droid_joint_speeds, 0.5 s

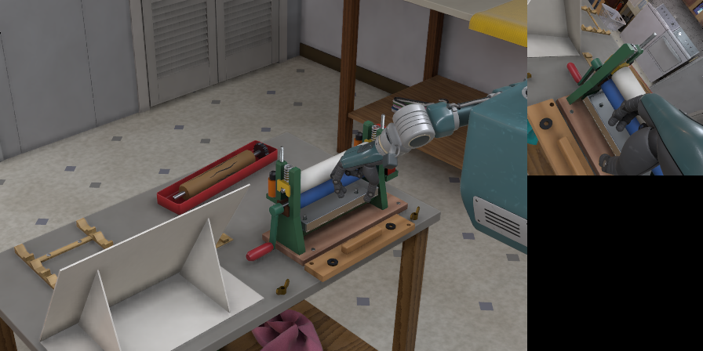R joints 55 54 -79 114 32 -54 46, 519 -120 151, 9 -6 -99, 90 43 6, 41, tips 15 19 125, 24 75 125, 6 75 125, -10 40 66, -21 40 59. Torso joints 797. Base. Camera -491 1058 1116, 64 -57 -51, -67 -74 -1

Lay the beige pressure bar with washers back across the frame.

[-0.34, -0.17, 0.06, -0.21, -0.41, -0.26, 0.82, 0.57, 0.000, 0.000, 0.000, 0.000, 0.000, 0.000, 0.000, 0.000, 0.000, 0.000, 0.000, 0.000, 0.000, 0.000, 0.000, 0.001, 0.000, 0.000, 0.000]
